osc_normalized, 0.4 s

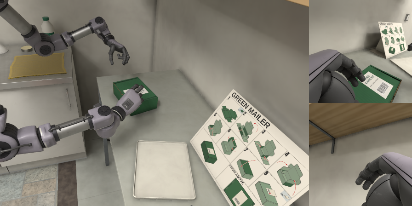R 516 -138 176, 58 74 -35, 62 -12 78, 47, tips 15 16 124, 23 77 126, 5 77 125, -11 40 66, -27 38 59. L 548 167 180, -28 -64 -71, -85 51 -12, 47, tips 15 -16 124, 23 -78 126, 5 -78 125, -11 -40 66, -27 -38 60. Base. Camera 199 -893 722, 40 71 -59, 89 -45 7

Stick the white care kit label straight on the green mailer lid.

done
